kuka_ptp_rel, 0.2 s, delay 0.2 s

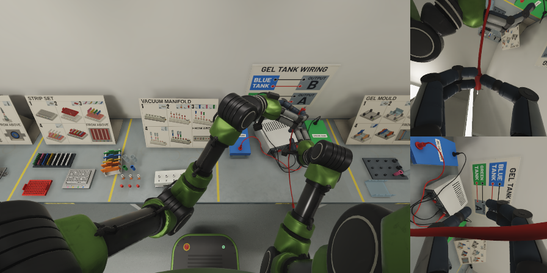R joints 26 -9 135 8 -103 -24, 499 -350 1210, 90 -1 -44, 44 6 89, 25, tips 0 -22 145, 12 21 146, -12 21 146. L joints -43 23 114 8 -70 -94, 460 -294 1390, -5 -96 -28, 96 3 -28, 4, tips 0 11 128, 12 -10 130, -12 -11 130. Torso joints 836. Base. Head 0 57. Camera 103 -2 1828, 54 0 -84, 0 -100 0

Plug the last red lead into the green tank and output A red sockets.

R: GRIP(25.8)
L: PTP_REL {A1 0.29, A2 2.12, A3 -0.41, A4 0.20, A5 -1.71, A6 0.06}
L: GRIP(0.0)
